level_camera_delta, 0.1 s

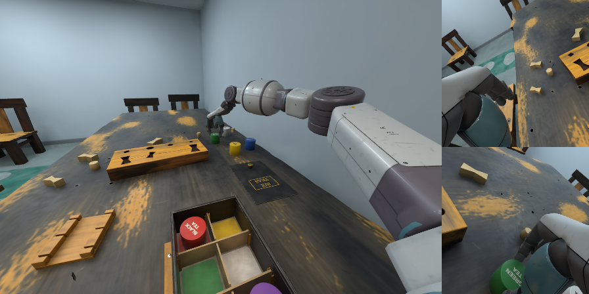R -35 284 841, 0 100 0, -81 0 59, 31, tips 21 22 153, 21 94 155, 9 54 89. L -480 38 171, 0 100 0, 56 0 -83, 119, tips 21 14 152, 30 -130 154, 6 -130 154. Base. Head -34 24. Camera 1324, 0 41 91, 100 0 0

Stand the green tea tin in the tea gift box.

R500489500500500500485t500511499i501489499m500500496 L500500500 B500500500
